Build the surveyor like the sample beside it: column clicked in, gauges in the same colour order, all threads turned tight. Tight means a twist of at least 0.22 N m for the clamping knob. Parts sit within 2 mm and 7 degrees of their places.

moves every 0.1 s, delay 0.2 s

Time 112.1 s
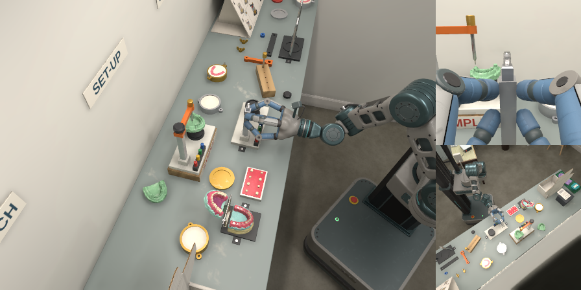C555 R526704421404501529520572567036t500471655i526500656m500527656r473500656e622650386

Ri503500501m500504501r497500501
hold
Rm500499500
Rm500499500
hold
R500499500500500499500
R503495498498500493500
R506490497496499485500
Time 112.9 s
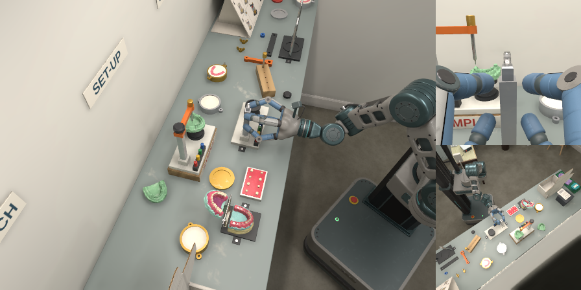C555 R526704421404501529521572566050t500465657i534500657m500534657r465500658e622649386

R510483496493499477500
R513479497492500471500
R515472497491501469500
R515467496491501468500t500494500i506500500m500506500r494500500
R513465488493498470500t500483500i517500500m500517500r483500500
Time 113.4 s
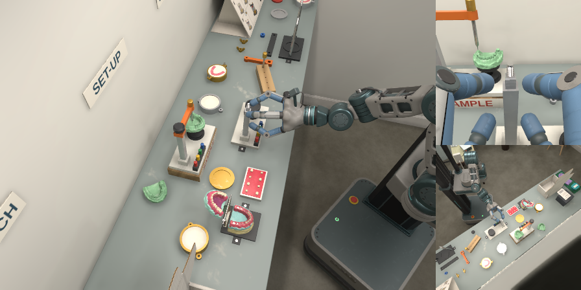C555 R530697420411537525545566560050t500465657i534500657m500534657r465500658e635630367

R512466476497494474500
R510472459502489481500i511500500
R508477444505484489500
R507481437507479492500
R507481436508477493500
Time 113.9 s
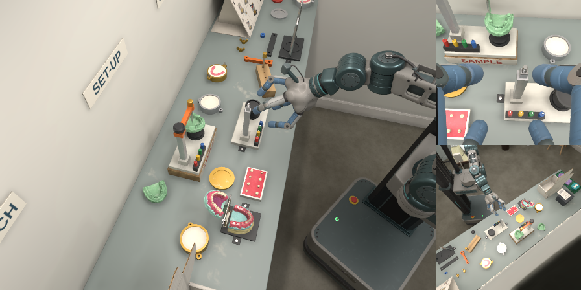C555 R537681407434573516564545563083t500449658i550500657m500550658r449500658e643628358

R506481437508475494500
R507481437507474495500
R507482438507475495500
R507482438507474496500
R506482438506472498500
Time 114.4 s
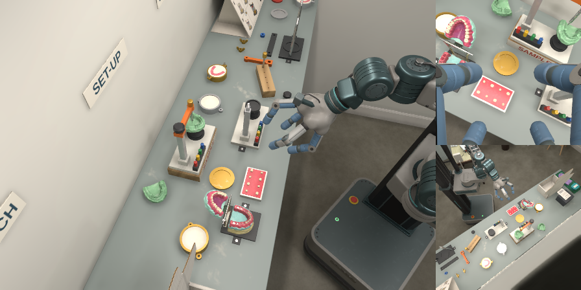C555 R542670373439579499535528589084t500448657i551500657m500551657r448500658e649627352

R506483442506472499500
R506485448505478500500
R505486453503484500500
R505487455502487501500e495500493
R504488458503488502500
